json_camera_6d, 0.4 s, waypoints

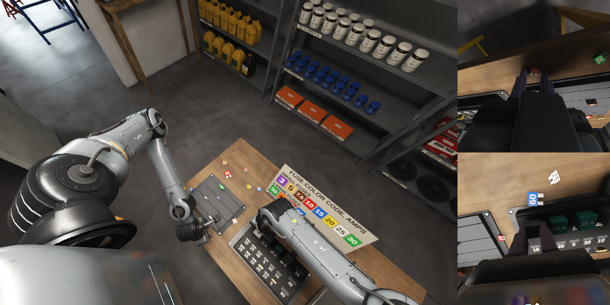R 127 318 767, 0 49 87, 70 62 -35, 27. L -94 345 811, 19 42 89, -30 -83 46, 30. Base. Camera 893, 0 -48 -88
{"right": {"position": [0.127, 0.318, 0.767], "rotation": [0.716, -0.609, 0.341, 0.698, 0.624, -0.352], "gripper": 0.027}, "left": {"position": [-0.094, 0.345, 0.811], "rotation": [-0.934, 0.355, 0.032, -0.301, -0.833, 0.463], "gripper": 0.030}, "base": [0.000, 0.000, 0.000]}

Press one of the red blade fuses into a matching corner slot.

{"right": {"position": [0.127, 0.319, 0.768], "rotation": [0.717, -0.610, 0.336, 0.697, 0.626, -0.351], "gripper": 0.000}, "left": {"position": [-0.094, 0.345, 0.811], "rotation": [-0.934, 0.355, 0.031, -0.301, -0.834, 0.463], "gripper": 0.009}, "base": [0.000, 0.000, 0.000]}
